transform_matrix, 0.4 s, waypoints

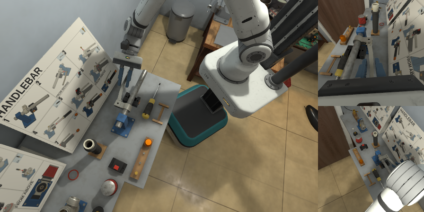R 553 -166 101, 56 61 -56, 74 -67 2, 21. Camera 685 174 745, -30 -26 -92, -85 52 13
matrix: 0.368 0.739 0.564 0.553 0.422 -0.674 0.606 -0.166 0.828 0.015 -0.560 0.101; gripper: 0.021

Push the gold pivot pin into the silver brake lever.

matrix: 0.369 0.739 0.564 0.554 0.422 -0.674 0.606 -0.166 0.828 0.015 -0.560 0.101; gripper: 0.000
